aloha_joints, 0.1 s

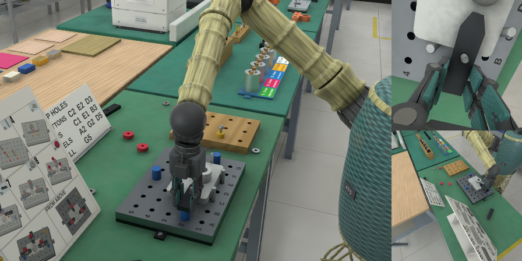R joints 132 26 51 114 -59 -63 6, 635 -33 89, -1 0 -100, -88 48 1, 33. Torso joints 584. Base. Camera 788 909 815, -16 -86 -48, -99 16 3
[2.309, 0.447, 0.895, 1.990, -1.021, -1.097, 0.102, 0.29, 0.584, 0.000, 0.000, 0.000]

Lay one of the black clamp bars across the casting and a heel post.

[2.309, 0.446, 0.896, 1.990, -1.021, -1.096, 0.102, 0.43, 0.584, 0.000, 0.000, 0.000]
